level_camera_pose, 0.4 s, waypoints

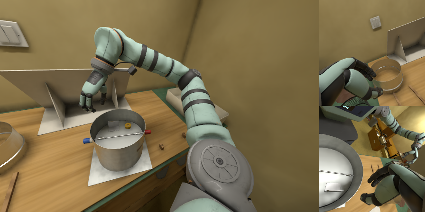R -172 247 290, -9 99 13, -40 9 -91, 28, tips 13 20 105, 18 60 105, 4 60 106. L -467 231 -4, 28 88 38, 63 13 -77, 28, tips 13 -19 105, 18 -59 105, 4 -60 106. Base. Head -53 30. Camera 463, 10 59 80, 99 -17 0
R457562323491599513460509409028t500500500i500500500m500500500 L383558249528588538563513423028t500500500i500500500m500500500 B500500500 E500500

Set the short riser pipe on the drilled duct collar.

R440561320483597517456508411028 L377566257511596525528521406027
